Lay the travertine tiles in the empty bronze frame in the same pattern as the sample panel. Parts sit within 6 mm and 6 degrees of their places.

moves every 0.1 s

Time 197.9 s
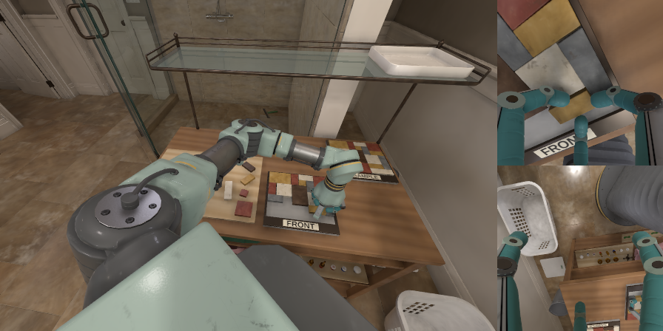C546 R610598238500600500433500574142t500418647i571541647m429541647e631551172 L568650338501600500599499483031t500523633i521489633m480490633e500581354 E547546

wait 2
Lt500499499i497501498m503501498
Lt500501500i499500500m501500500
Lt500502500i501499500m499499500
Lt500503500i503498500m497498500
Lt500503500m496498500
Lm497498500
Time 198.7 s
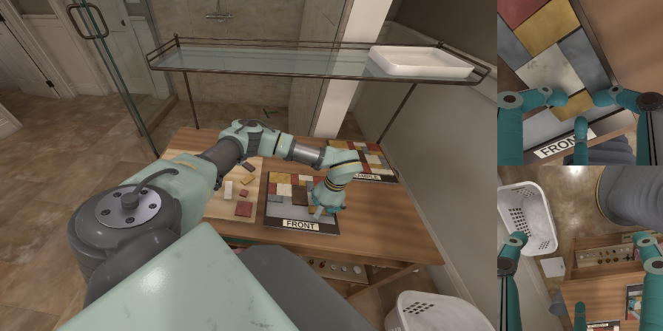C546 R610598238500600500433500574142t500418647i571541647m429541647e631551172 L568650338501600500599499483036t500526632i523488633m477488633e500581354 E547546

Li501499500
Li500499500
Lm500499499
hold
Lm500499500
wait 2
L499493500
L498486500
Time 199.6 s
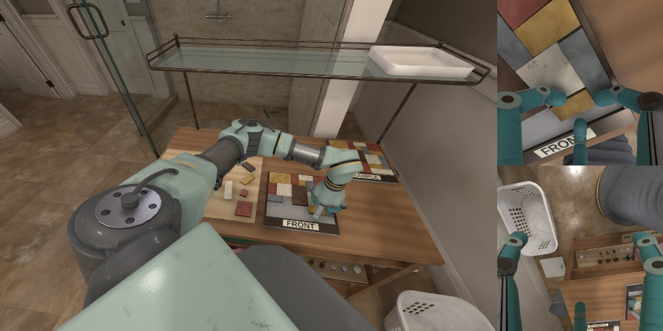C546 R610598238500600500433500574142t500418647i571541647m429541647e631551172 L568649338501600500599499483039t500527632i524486633m476486633e500581354 E547546

L491480502500496499500
L481479505500490499500
L463485512500479499500
L446491518500469499500
L430497523500459498500
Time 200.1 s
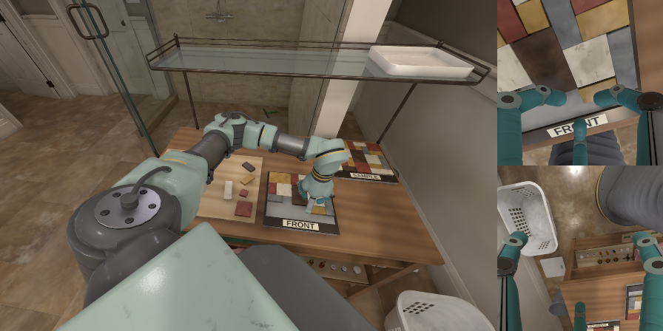C546 R610598238500600500433500574142t500418647i571541647m429541647e630551172 L555643342502600500600498509039t500527632i524486633m476486633e489578358 E547546

L421499525501454497500
L416500526501451498500
L415499526501450498500
L415499527501450498500
L415499527502450498500
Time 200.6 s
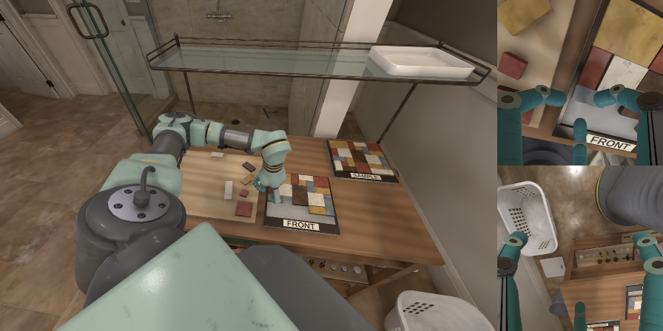C546 R610598238500600500433500574142t500418647i571541647m429541647e631551172 L520643354505600504568494573039t500527632i524486633m476486633e452578359 E547546

L415499527502450499500
L417499526502451499500
L425498523502455500500
L436499520502462500500
L455502513501473500500
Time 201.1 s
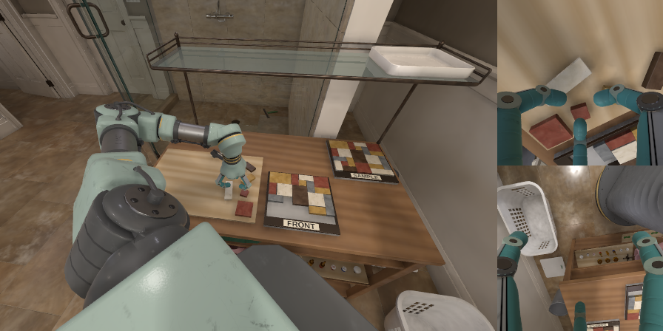C546 R610598238500600500433500574142t500418647i571541647m429541647e631552173 L489643365501600509509490599039t500527632i524486633m476486633e422567350 E547546

L472505508501483500500
L487505503
hold
hold
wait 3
L501498499
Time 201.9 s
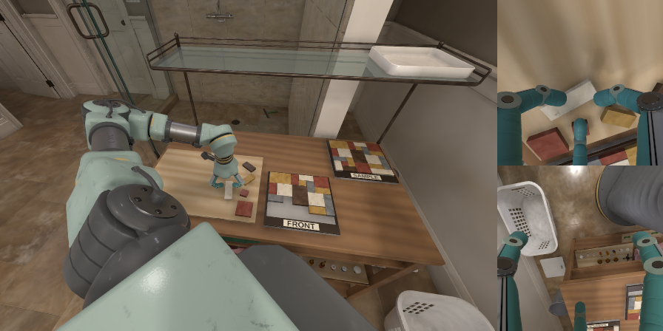C546 R610598238500600500433500574142t500418647i571541647m429541647e631552173 L483645366500600510499490599039t500527632i524486633m476486633e418563348 E547546

L502498498
hold
hold
hold
L499506500
L499513500
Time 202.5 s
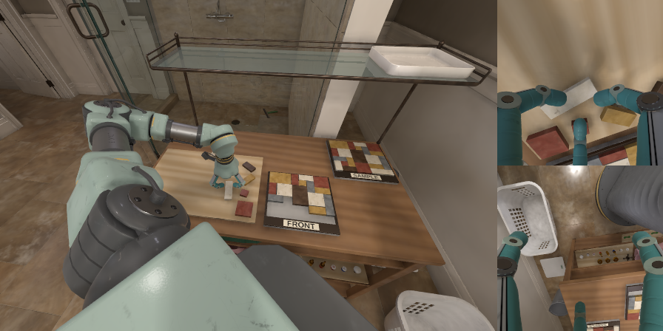C546 R610598238500600500433500574142t500418647i571541647m429541647e631552173 L484645366500599510499490599039t500527632i524486633m476486633e418564348 E547546

L499517500
L499514499
hold
hold
hold
